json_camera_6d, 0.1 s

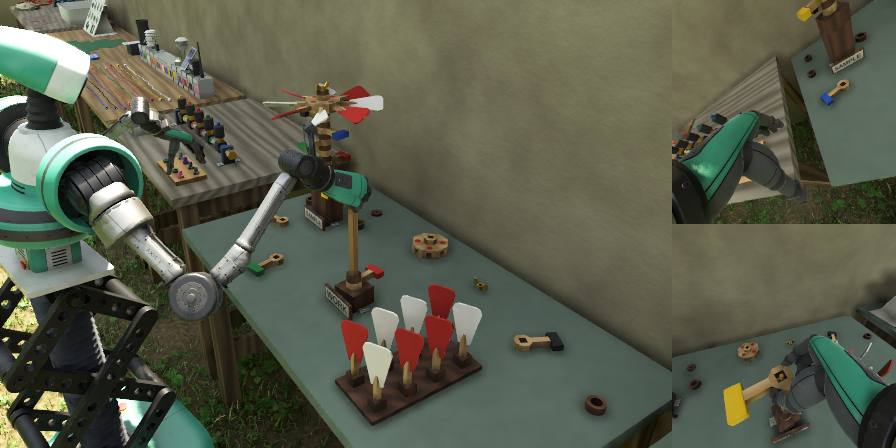R 39 -57 1339, 7 40 91, 100 1 -8, 20, tips 16 22 124, 16 69 126, 6 45 63, -10 43 56, -22 41 51. L -459 -179 1767, 3 88 48, -72 35 -60, 96, tips 15 12 123, 21 -106 124, 4 -106 125, -12 -107 122, -28 -104 102. Base. Camera 1629, -3 -88 -48
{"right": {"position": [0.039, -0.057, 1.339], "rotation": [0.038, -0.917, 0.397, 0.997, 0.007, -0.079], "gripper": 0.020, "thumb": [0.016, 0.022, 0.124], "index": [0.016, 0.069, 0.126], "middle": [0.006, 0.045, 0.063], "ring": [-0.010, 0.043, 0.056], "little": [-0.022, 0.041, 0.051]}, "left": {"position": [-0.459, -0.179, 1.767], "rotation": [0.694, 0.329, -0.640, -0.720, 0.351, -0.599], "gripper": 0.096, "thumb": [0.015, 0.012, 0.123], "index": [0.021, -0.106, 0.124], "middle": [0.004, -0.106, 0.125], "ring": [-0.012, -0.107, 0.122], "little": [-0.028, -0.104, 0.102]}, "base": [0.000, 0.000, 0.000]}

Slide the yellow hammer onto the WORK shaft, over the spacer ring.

{"right": {"position": [0.039, -0.042, 1.347], "rotation": [0.037, -0.917, 0.397, 0.997, 0.006, -0.080], "gripper": 0.005, "thumb": [0.017, 0.044, 0.118], "index": [0.018, 0.048, 0.118], "middle": [0.006, 0.045, 0.063], "ring": [-0.011, 0.043, 0.056], "little": [-0.021, 0.041, 0.052]}, "left": {"position": [-0.460, -0.179, 1.766], "rotation": [0.694, 0.329, -0.641, -0.720, 0.351, -0.599], "gripper": 0.096, "thumb": [0.015, 0.012, 0.123], "index": [0.021, -0.106, 0.124], "middle": [0.004, -0.106, 0.125], "ring": [-0.012, -0.107, 0.122], "little": [-0.028, -0.104, 0.102]}, "base": [0.000, 0.000, 0.000]}
